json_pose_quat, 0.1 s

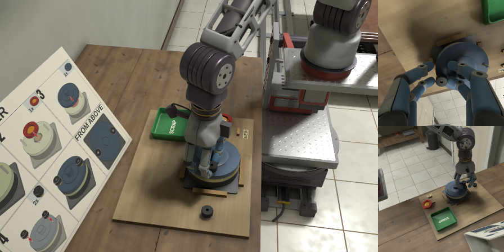R 831 -335 90, 0 0 -100, -96 29 0, 27, tips 19 -21 147, 18 21 147, -18 21 147, -18 -21 147. Base. Camera 1399 -283 720, -73 -11 -67, -15 99 0
{"arm": {"position": [0.831, -0.335, 0.090], "rotation": [0.002, -0.597, 0.802, 0.002], "gripper": 0.027, "thumb": [0.019, -0.021, 0.147], "index": [0.018, 0.021, 0.147], "middle": [-0.018, 0.021, 0.147], "ring": [-0.018, -0.021, 0.147]}, "base": [0.000, 0.000, 0.000]}

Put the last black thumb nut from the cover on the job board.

{"arm": {"position": [0.830, -0.336, 0.090], "rotation": [0.002, -0.564, 0.826, 0.002], "gripper": 0.026, "thumb": [0.018, -0.022, 0.147], "index": [0.018, 0.022, 0.147]}}
